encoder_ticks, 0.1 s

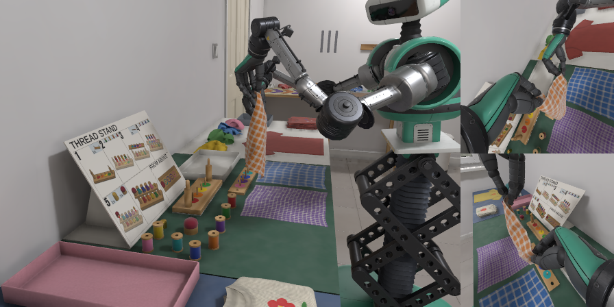R joints 62 26 -45 89 86 -72 16, 511 26 243, -40 45 -79, 75 66 0, 0, tips 14 38 125, 19 50 125, 5 47 125, -13 47 122, -27 48 110. L joints 68 38 -29 99 77 -100 5, 508 153 335, -17 -7 -98, -73 67 8, 0, tips 17 -47 124, 22 -56 127, 4 -46 125, -13 -47 122, -27 -49 109. Torso joints 254. Base. Camera 331 1307 496, 21 -93 -30, -97 -22 1
2749,2349,1538,3063,3021,1231,2226,0,14,38,125,19,50,125,5,47,125,-13,47,122,-27,48,110,2817,2476,1718,3174,2921,914,2108,0,17,-47,124,22,-56,127,4,-46,125,-13,-47,122,-27,-49,109,254,0,0,2048

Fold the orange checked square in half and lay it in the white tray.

2759,2378,1544,3118,2984,1240,2268,0,17,59,117,20,39,121,5,43,123,-13,47,122,-27,48,110,2791,2482,1742,3166,2941,930,2118,0,17,-61,117,20,-43,122,5,-41,122,-13,-47,122,-27,-49,109,254,0,0,2048
